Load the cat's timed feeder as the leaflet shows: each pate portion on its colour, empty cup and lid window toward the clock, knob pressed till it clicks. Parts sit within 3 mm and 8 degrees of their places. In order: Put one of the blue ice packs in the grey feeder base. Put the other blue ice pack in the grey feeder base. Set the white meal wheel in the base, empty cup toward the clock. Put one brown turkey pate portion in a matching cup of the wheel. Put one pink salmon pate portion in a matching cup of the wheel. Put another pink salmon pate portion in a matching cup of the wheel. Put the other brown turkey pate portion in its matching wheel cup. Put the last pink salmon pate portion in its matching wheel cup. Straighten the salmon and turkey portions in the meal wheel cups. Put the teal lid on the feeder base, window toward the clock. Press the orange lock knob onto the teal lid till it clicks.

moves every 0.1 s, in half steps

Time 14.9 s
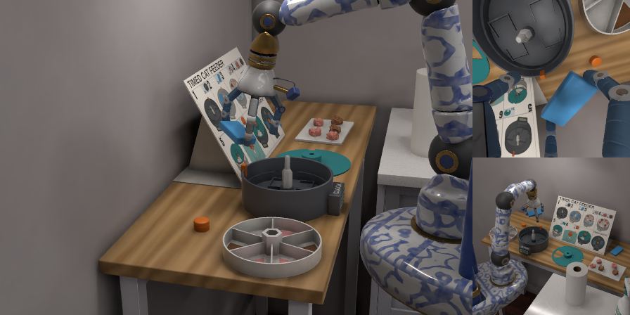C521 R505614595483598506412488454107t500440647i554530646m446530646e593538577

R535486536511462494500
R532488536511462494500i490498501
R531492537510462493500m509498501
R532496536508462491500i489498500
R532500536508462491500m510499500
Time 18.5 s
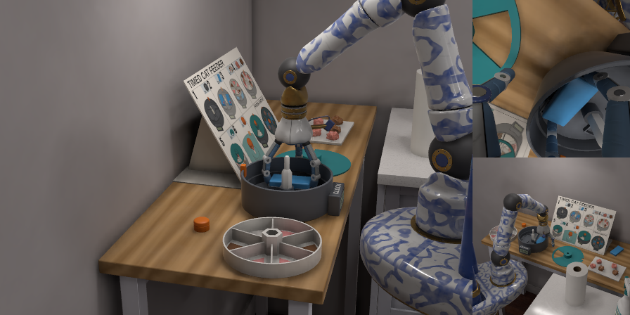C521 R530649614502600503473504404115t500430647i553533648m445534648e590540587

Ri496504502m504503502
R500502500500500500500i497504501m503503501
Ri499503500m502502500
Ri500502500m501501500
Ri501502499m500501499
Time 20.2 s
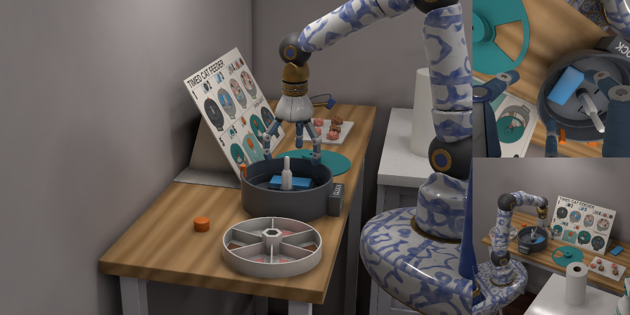C521 R530634614501600503471503404106t500440647i553531647m447531647e596538580

R504438538502542509500t500504500i490494500m510494500
R505470549500554513500t500504500i490494500m510494500
R505492556499562516500t500506500i490494500m510494500
R506500558501564517500t500508500i496498500m504498500
R506502558498564517500t500508500i496498500m504498500
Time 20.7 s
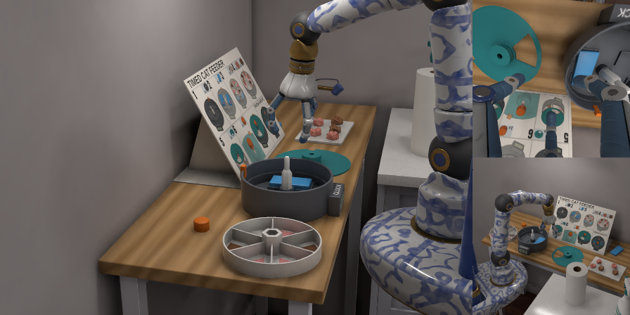C521 R531626627491599506430498429080t500448647i540523647m460523647e600537579

R507502555496562518500t500504500
R505500556495562519500t500505500
R507500555495562519500t500502500i497498500m503498500
R506502558492562519500t500507499i491494498m510494498
R506502558490560520500t500501500i498499500m502499500
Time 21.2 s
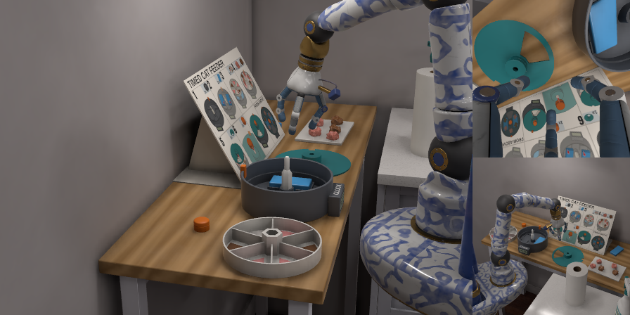C521 R533626641479597509404482478067t500456647i535520646m465520647e600538582

R506500558489560521500t500501500i502502500m497502500
R507500555487560520500
R507502555485560519500
R505502556486560521500
R505502556484558522500i501500500
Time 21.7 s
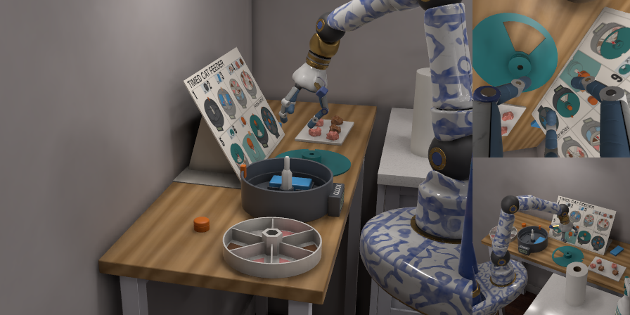C521 R534626656467594512412465533070t500457647i537522646m463522646e599539587

R508500557481558522500
R508500557480558523500
R505502556480556523500
R504502555477556523500
R505502556475556524500
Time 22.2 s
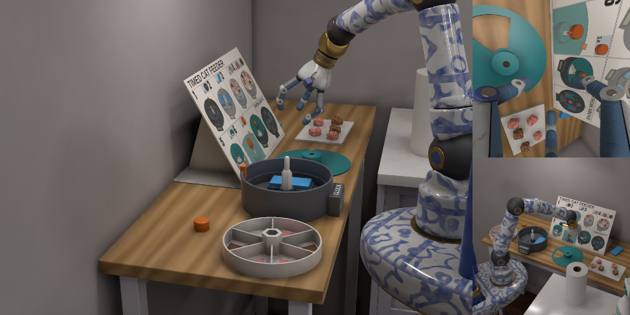C521 R535626671456589515449462577070t500457647i537521646m463522646e598541595

R507502555475554524500
R507502555475554524500
R505502556473554523500
R505502556471552525500
R505500556469550526500
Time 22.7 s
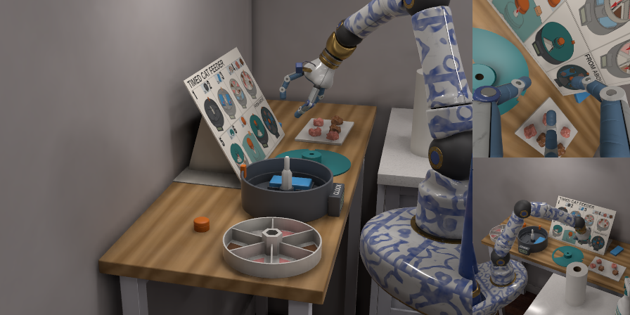C521 R537627685446582518500479598070t500457647i537521646m463522646e597545604

R507500555468550527500e506520541
R507502555467550525500e508522540
R507502555467548525500
R505502556465548527500
R505502556465546527500
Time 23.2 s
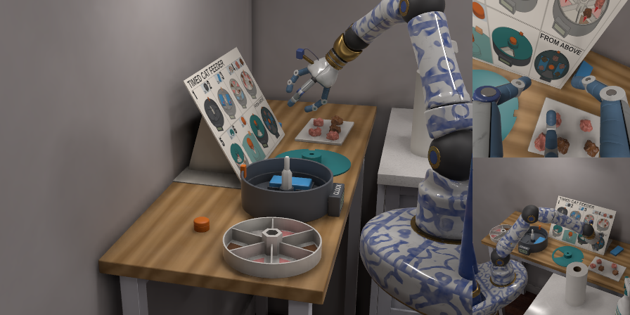C521 R538627700436574520544513589070t500457647i537521646m463522646e598551615

R505504556462546526500
R505502556461544528500
R505502556461544528500
R505502556461542528500
R504502555459542529500
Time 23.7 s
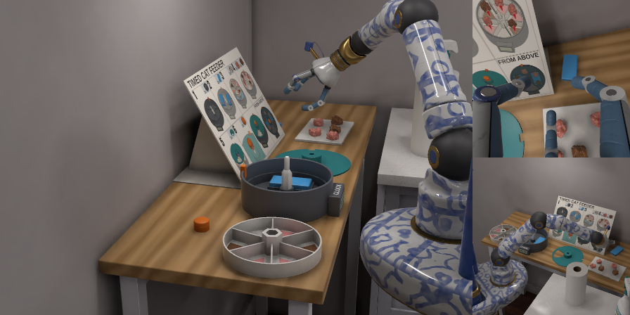C521 R539627715428565522565553554070t500457647i537521646m463522646e598559626

R502504556456540528500
R498508557456538528500
R491516557455538530500
R481524557456536528500
R467536553461530525500
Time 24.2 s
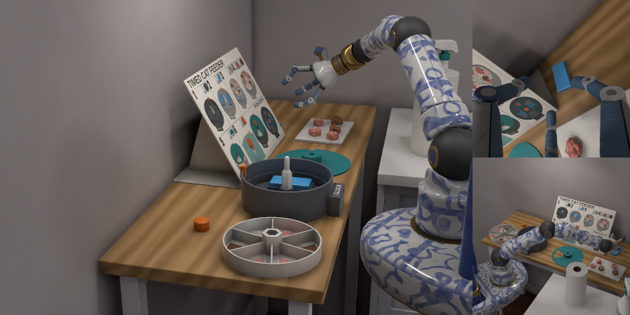C521 R538630730420555524558582505071t500457647i537521646m463522646e598573638

R454544542470524520500
R446548528481516515500
R448544517492508506500
R457538510
R471524505
